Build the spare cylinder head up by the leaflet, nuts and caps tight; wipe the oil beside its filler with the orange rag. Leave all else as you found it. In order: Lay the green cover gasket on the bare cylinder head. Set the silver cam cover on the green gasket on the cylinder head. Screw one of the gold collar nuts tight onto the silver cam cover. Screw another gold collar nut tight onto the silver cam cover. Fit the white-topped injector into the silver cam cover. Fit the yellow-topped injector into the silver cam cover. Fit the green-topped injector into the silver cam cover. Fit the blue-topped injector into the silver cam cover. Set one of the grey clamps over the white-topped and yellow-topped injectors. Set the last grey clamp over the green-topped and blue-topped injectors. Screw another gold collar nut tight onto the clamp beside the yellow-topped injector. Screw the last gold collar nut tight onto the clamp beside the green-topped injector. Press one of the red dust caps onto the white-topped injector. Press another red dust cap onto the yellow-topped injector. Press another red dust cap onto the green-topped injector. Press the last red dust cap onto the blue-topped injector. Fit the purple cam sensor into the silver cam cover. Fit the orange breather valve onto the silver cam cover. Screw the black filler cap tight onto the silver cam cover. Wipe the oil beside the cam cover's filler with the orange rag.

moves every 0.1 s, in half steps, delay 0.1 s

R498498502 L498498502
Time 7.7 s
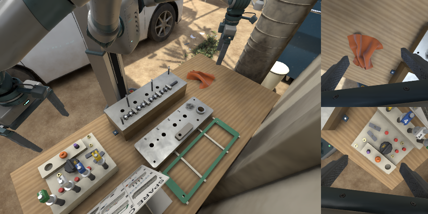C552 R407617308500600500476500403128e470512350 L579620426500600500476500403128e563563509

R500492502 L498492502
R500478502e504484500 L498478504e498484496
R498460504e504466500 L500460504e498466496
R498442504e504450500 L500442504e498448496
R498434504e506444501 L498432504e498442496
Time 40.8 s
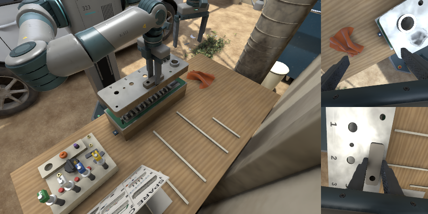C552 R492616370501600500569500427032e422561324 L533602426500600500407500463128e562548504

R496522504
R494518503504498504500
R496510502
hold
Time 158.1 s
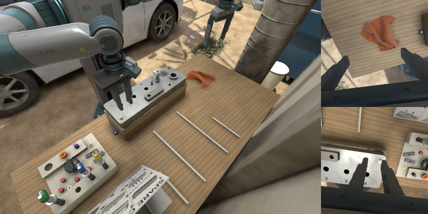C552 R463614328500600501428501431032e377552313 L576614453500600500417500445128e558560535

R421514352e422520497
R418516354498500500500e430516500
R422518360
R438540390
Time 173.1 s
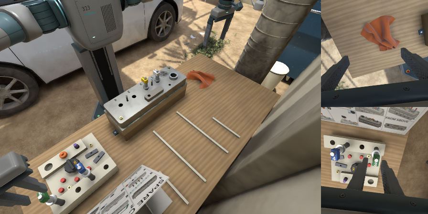C552 R411625260500600501428500431032e346561314 L576614453500600500417500445128e558560535

hold
hold
R500498502
hold
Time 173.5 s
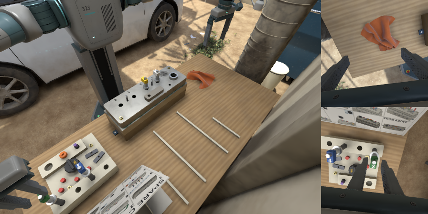C552 R411625260500600500428500431032e345561314 L576614453500600500417500445128e558560535

R502498502
hold
hold
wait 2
R498518504
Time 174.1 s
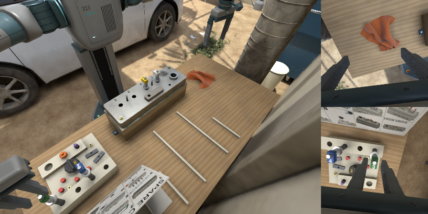C552 R412625260500600500428500431032e346561314 L576614453500600500417500445128e558560535

R495540505498500498500
R493558505
R493560505496502496500
R496552504
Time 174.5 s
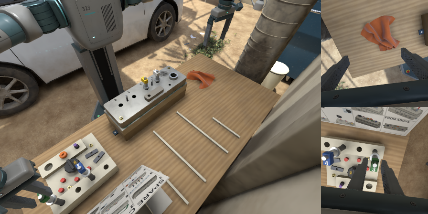C552 R411633260501600499428500431032e344564315 L576614453500600500417500445128e558560535

R498542504
R500532502
R498526502
R498516502e508502497
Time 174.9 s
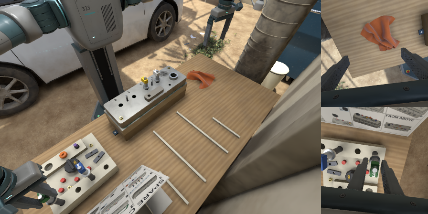C552 R411639260502600498427500431032e343567315 L576614453500600500417500445128e558560535

R498508502e508496497
hold
R500498502500500500468
hold
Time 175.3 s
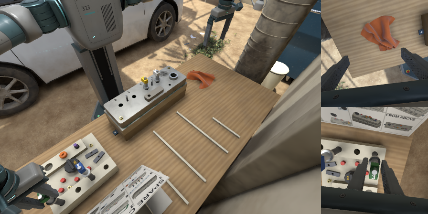C552 R411641260502600498427500431018e343566315 L576614453500600500417500445128e558560535

hold
hold
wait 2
R500468502
R498436504
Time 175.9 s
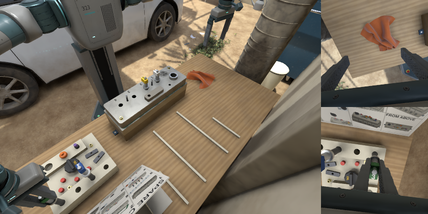C552 R411640260501600498427500431018e343566315 L576614453500600500417500445128e558560535

R498408504
R497394506
R498386504
R498380504
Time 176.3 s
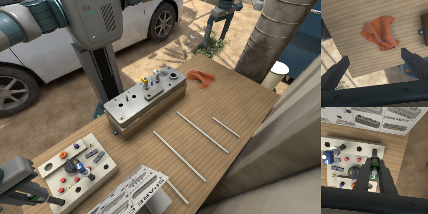C552 R410625261502600498427500431018e342561315 L576614453500600500417500445128e558560535

R498378504e514454502
R497376506e518448502
R499378508
R501382512
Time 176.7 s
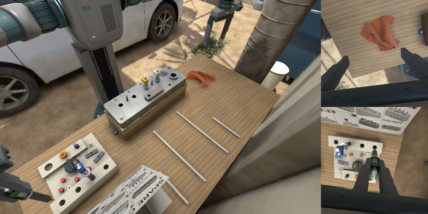C552 R410606261502600498427500431018e344553316 L576614453500600500417500445128e558560535

R517400540
R536424573
R556450607
R567468631e508482501
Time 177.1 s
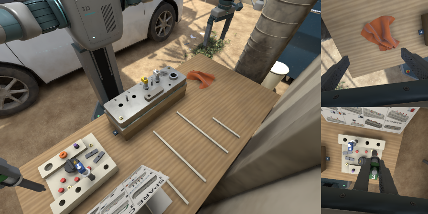C552 R415593270502600498427500431018e345549316 L576614452500600500417500445128e558561535

R576476644502498500500e516480500
R577482650e527480497
R579482652e537478496
R579482652502500500500e547476495
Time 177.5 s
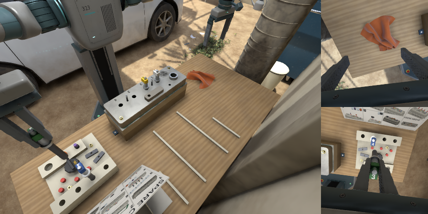C552 R427589293501600498428499431018e347545316 L576614453500600500417500445128e558560535

R581482652e559472495
R579484652e571468496
R579484652504500500500e581464497
R579484652e591462500
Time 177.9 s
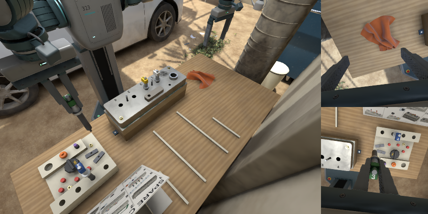C552 R440587317501600498428499431018e357540316 L576614453500600500417500445128e558560535

R579482652e600456506
R579482652502500500500
R579482652
R579484650
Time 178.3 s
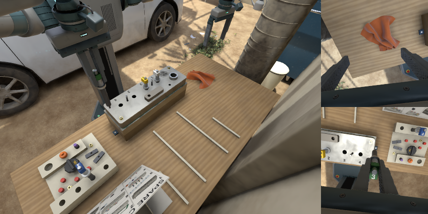C552 R453584341500600499428499431018e373533317 L576614453500600500417500445128e558560535

R576492642502500500500
R568504629e611466529
R552528603
R536554573
